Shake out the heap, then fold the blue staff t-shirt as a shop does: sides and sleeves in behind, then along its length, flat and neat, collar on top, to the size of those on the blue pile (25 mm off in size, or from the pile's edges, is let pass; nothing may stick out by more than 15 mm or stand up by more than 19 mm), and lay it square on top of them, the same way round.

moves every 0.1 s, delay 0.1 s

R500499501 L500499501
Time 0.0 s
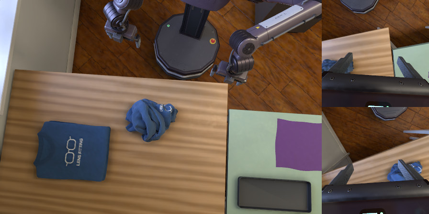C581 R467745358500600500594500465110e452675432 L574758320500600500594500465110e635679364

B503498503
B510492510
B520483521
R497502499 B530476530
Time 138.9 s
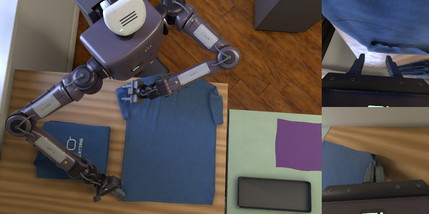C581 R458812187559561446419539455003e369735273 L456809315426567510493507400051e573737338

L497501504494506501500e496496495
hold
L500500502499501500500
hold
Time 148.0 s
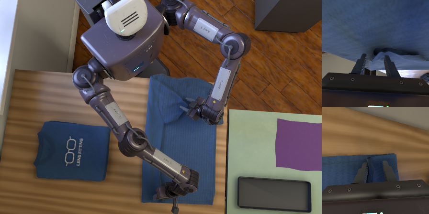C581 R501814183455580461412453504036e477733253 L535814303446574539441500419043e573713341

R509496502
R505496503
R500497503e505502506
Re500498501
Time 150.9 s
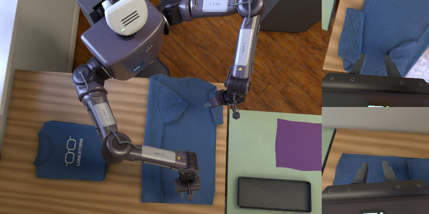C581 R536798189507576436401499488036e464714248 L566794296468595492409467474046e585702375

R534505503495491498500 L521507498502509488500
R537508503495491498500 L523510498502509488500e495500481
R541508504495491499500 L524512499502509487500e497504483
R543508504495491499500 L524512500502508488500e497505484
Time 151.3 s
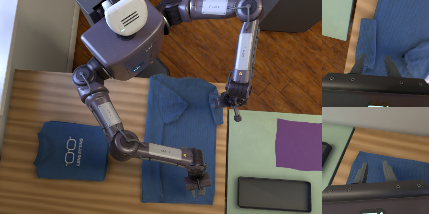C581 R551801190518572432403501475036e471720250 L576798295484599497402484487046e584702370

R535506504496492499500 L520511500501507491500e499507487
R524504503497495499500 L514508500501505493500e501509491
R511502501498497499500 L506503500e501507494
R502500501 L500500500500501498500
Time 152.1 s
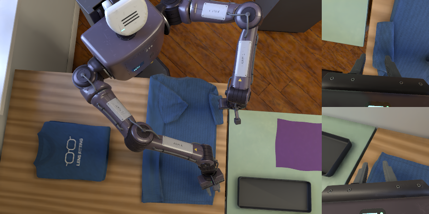C581 R569804191527567431407500464036e482727258 L586803295500600500400500498046e584706365

R498500499
R499500498 L498499500
hold
hold
R498499501500500500511
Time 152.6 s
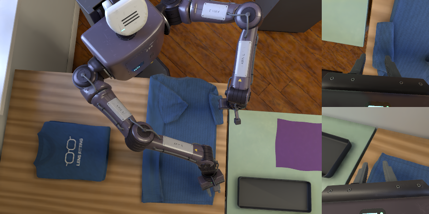C581 R569804190527567431407500464036e483728258 L586803295500600500400500498046e584706365

R499501501 L499502501500500501500
R500503500 L499505501500500502500
R502506500 L500509501500500503500
R502508500 L500511501500500503500
R501509500 L500512502500501504500
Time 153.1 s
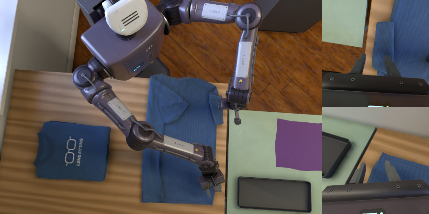C581 R570806190527567431407500464047e484730259 L586805295497600500400497498046e584707365

R501509500 L500512502500501504500
R501509501 L500512501499500503500
R500509500e503518505 L499512501499500503500
R499510500 L499511501500500502500
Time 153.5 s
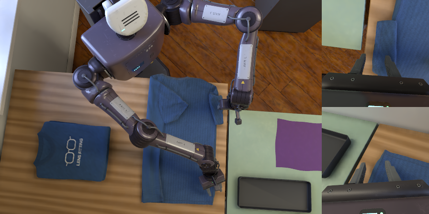C581 R571810190527567431407500464047e486734261 L586811296492600500400492499046e585711364

R497512500 L498511500e501514494
R498509501 L498510500e501514496
R498505501 L499506501e501510497
R498501501 L499502500
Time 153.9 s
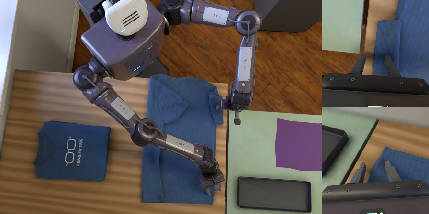C581 R571816190527567431407500464047e487740262 L586817296489599500401489499046e586715364

hold
hold
hold
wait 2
R496498502
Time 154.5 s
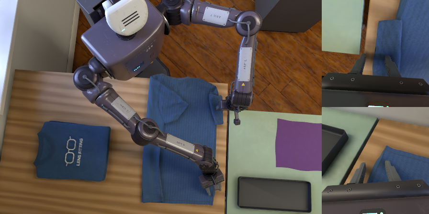C581 R572817189527567431407500464047e487741263 L586818295489599500401489499046e587717364

hold
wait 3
L499500501
R498500501
L499500501
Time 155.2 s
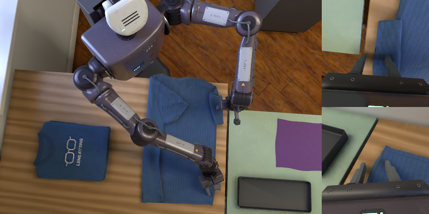C581 R571816190527567431407500464047e486740262 L586818295489599500401489499046e587717364

hold
R497499501
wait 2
R496499501501500500460 L497499500500500500460
R494499500501500500460 L495499500500500500460
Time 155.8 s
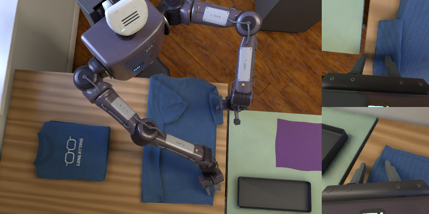C581 R571817190527567431407500464047e487740262 L586818296489599500401489499046e587717364

R492498499500500500460 L493499500500500500460
R491498499500500500460 L492499500
R491499498500500500490 L492499501500500500463
R492500498500500499494 L492499501
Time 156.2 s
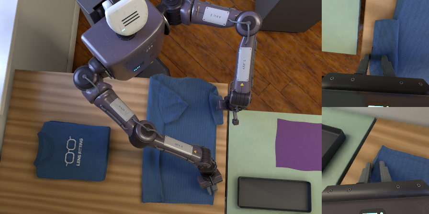C581 R569817189527567431407500464013e484739260 L584818295489599500401489499023e587717364

R492499499500500499495 L494498501
R494499499500500500500 L495498500
hold
hold
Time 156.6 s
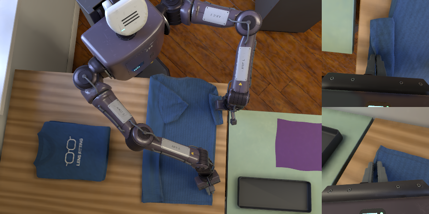C581 R567817188527567431407501464017e482738257 L582818296489599500401489499002e587717364

R498499502
hold
hold
hold
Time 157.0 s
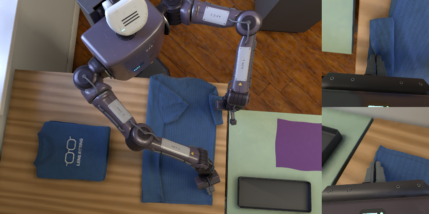C581 R567817188527567431407500464003e482738257 L582818295489599500401489499002e587717364

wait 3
R499499500
hold
R498499501
hold
L499499501500500500540
L500499500500500500540
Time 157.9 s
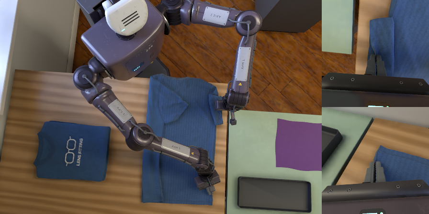C581 R567817188527567431407500464003e482738258 L582818295489599500401489499002e587717364

L502498500500500499540
L504496500500500499540
L505495500500500500530
L506495500
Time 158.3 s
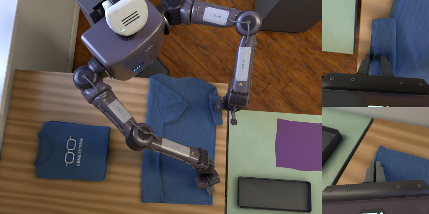C581 R567817188527567431407500464003e482738258 L583817295490599500401490499026e586716364

L505495500
L502496500
L500498501
hold
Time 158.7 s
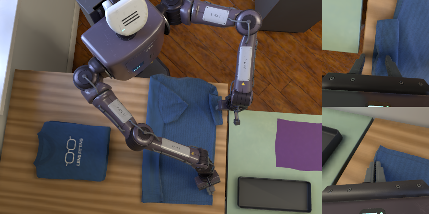C581 R567817188527567431407500464003e482738258 L585815295489599500401489499049e586715364

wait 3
L499496503500500499500
L499492506500499498500
R498499501 L500489510500499497500
L501489513500498497500
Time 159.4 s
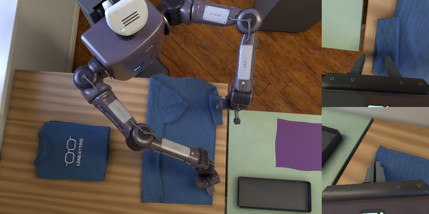C581 R567817188527567431407500464003e482738258 L585814296490600500400490498049e587715366

L500492515500498497500
L500496516
L499499517
L499500517
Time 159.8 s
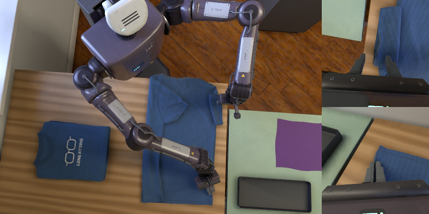C581 R567817188527567431407500464003e482738258 L586810303495600500400494496049e588712372

L499501514
L499501511
L499500506
hold
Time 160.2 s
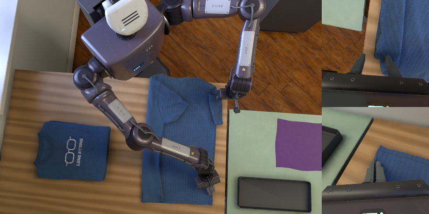C581 R567817188527567431407500464003e482738258 L586811308494600500400494497049e589713378

hold
L498505500
L498510499
L499512499
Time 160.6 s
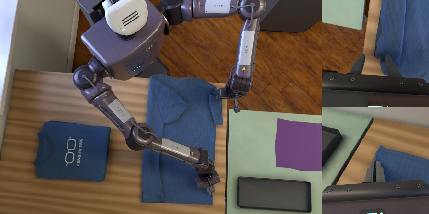C581 R567817188527567431407500464003e482738258 L586812309494600500400494497049e589713378

L499511499500499499500
L498506500
L499501500
hold
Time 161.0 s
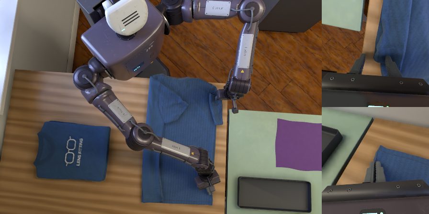C581 R567817188527567431407500464003e482738258 L586817309495600500400495496049e589715376

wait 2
L499500500
hold
L498501500
L498502501
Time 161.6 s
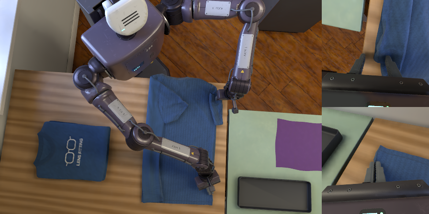C581 R567817188527567431407500464003e482738258 L586817309495600500400495496049e589716376

L499502501
hold
L499501500
L499502500499501500500
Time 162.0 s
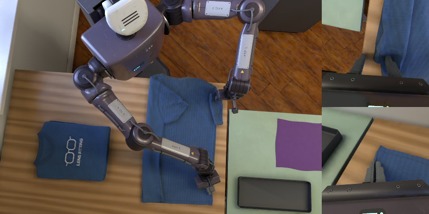C581 R567817188527567431407500464003e482738258 L586818309495600500400495496049e590716376

hold
L499501501500500500500
hold
hold
